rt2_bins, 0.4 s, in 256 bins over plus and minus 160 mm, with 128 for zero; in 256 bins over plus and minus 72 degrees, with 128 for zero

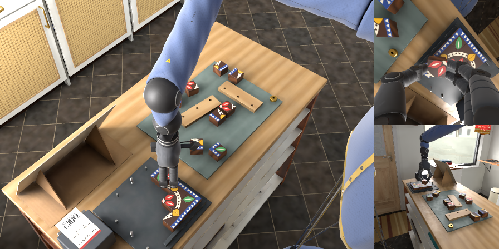R 641 6 105, 0 0 -100, -31 95 0, 39, tips 0 -31 176, 15 31 178, -15 30 178. Base. Camera 396 609 1189, 18 -58 -79, -95 -31 1

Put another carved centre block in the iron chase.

0 146 171 127 128 129 74 214 128 128 128 128 128 128 128 128 128 128 128 128
